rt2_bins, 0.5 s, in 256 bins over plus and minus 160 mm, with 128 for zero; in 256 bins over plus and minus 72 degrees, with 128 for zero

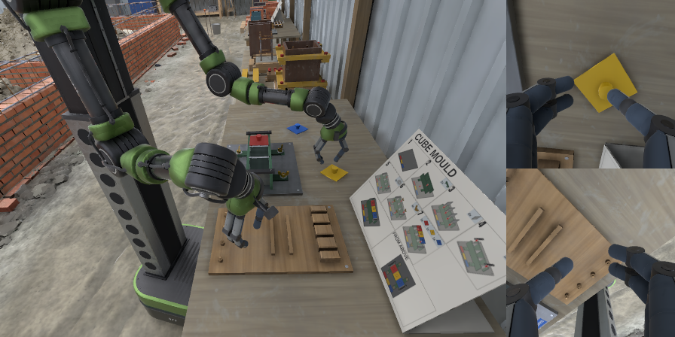R 494 -323 1013, 0 0 -100, -42 -91 0, 39, tips 0 -29 145, 12 28 147, -12 28 146. L 661 149 916, -3 0 -100, 96 27 -3, 38, tips 0 28 145, 12 -27 146, -12 -27 146. Base. Camera 638 -702 1500, -25 76 -60, 96 27 -6

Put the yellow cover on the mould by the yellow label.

0 128 128 128 128 128 128 176 128 128 128 128 128 128 128 128 128 140 126 125 128 128 124 178 128 128 128 128 128 128 128 128 128 128 128 128
